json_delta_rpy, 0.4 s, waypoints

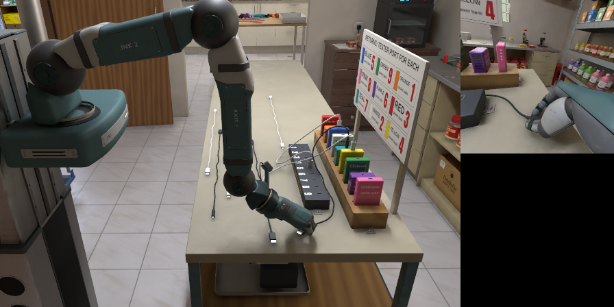R 607 18 14, 34 43 -84, 80 -61 2, 4, tips 17 33 124, 16 60 126, 6 45 66. Base. Camera 441 -782 639, -3 89 -45, 100 2 -1

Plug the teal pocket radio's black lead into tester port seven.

{"arm": {"position": {"x": 4.4, "y": 1.3, "z": -1.6}, "rotation": {"roll": -13.8, "pitch": 10.7, "yaw": 15.3}, "grip": 0.00, "thumb": {"thumb_x": -1.6, "thumb_y": 5.5, "thumb_z": -1.3}, "index": {"index_x": 0.4, "index_y": -4.6, "index_z": -1.2}, "middle": {"middle_x": 0.0, "middle_y": -0.1, "middle_z": -0.2}}}
